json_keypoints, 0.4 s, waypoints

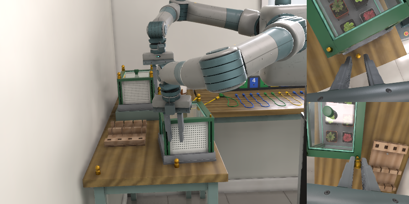R 549 -22 232, 0 0 -100, 99 14 0, 17. L 460 252 118, -4 -24 -97, -99 13 0, 31. Base. Camera 334 1522 586, 15 -96 -25, -99 -14 -5
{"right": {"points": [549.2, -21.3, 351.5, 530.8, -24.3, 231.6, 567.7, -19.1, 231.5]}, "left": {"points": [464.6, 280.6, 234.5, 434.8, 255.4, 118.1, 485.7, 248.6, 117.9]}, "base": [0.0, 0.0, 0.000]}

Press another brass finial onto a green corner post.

{"right": {"points": [549.2, -20.4, 351.7, 539.1, -22.0, 231.7, 558.9, -19.3, 231.7]}, "left": {"points": [462.8, 280.7, 172.2, 433.7, 255.5, 55.7, 484.6, 248.7, 55.7]}, "base": [0.5, -0.2, 0.000]}
